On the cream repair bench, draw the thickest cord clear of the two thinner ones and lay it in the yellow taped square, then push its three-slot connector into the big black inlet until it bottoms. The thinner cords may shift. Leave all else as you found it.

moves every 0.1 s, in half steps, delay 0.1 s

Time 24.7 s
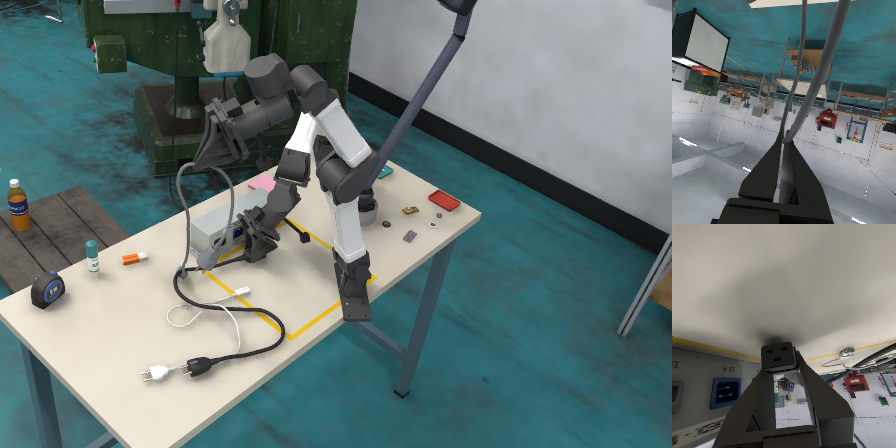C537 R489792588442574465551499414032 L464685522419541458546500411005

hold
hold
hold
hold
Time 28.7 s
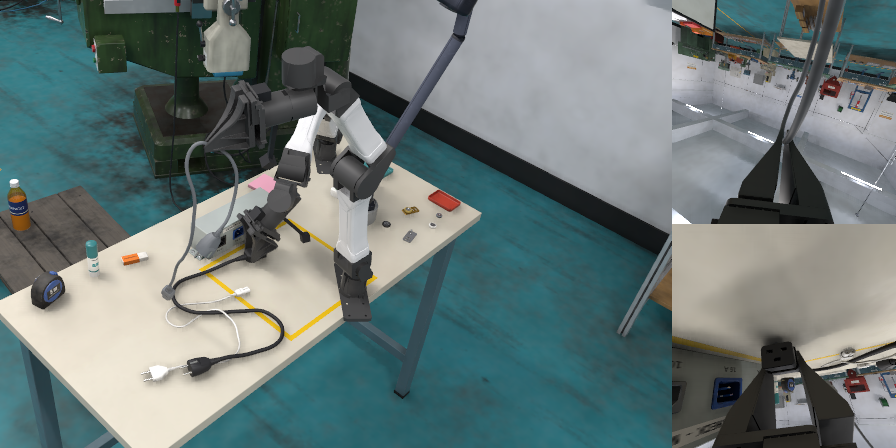C537 R489792588443574466551500414032 L469668512414515451550500413005

hold
hold
hold
hold
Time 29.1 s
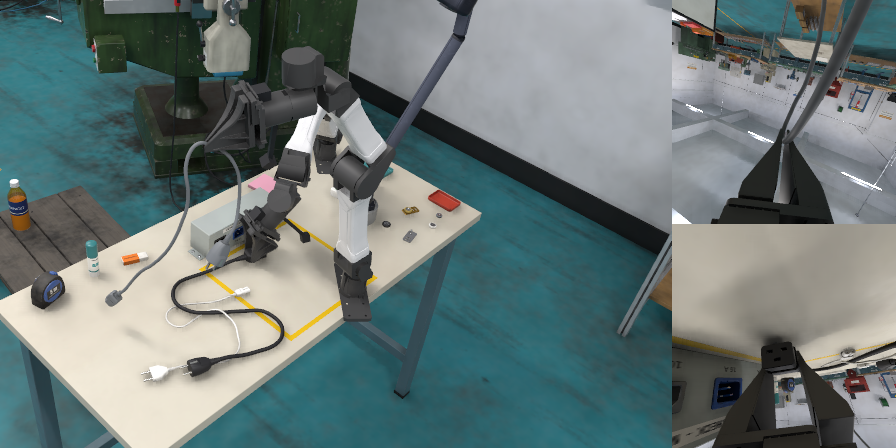C537 R489792588443574466551500414032 L469668512414515451550500413005

hold
hold
hold
hold
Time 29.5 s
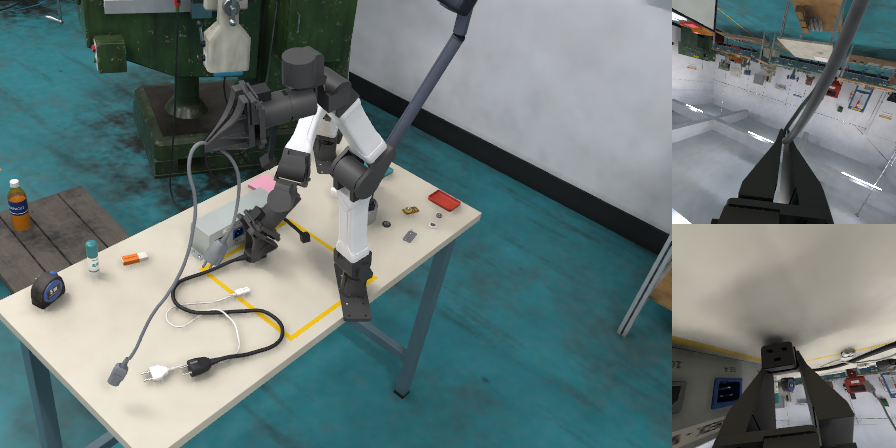C537 R489792588443574466551500414032 L469668512414515451550500413005

hold
hold
hold
hold
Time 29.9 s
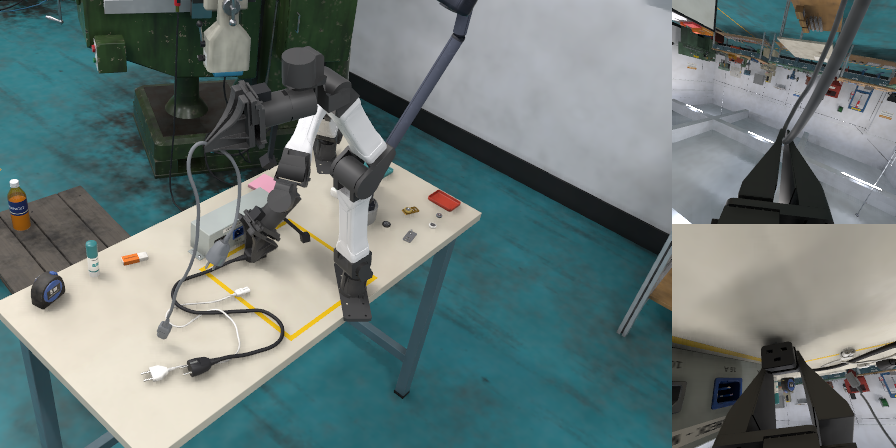C537 R489792588443574466551500414032 L469668512414515451550500413005

hold
hold
hold
hold
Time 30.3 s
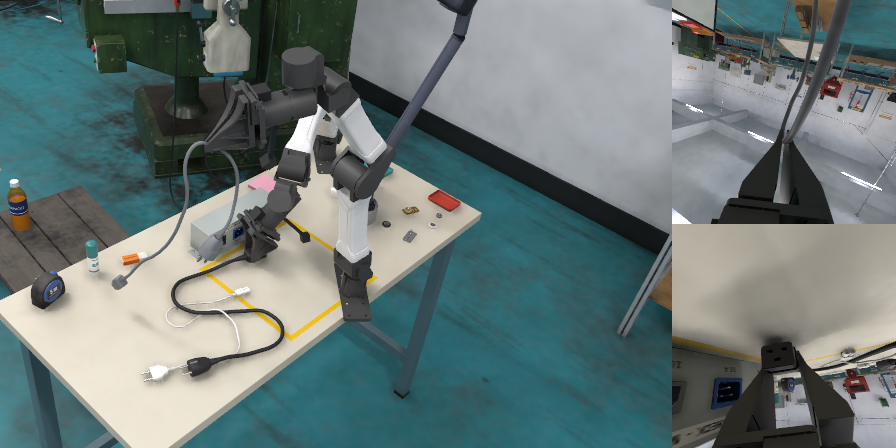C537 R489792588443574466551500414032 L469668512414515451550500413005

hold
hold
hold
hold
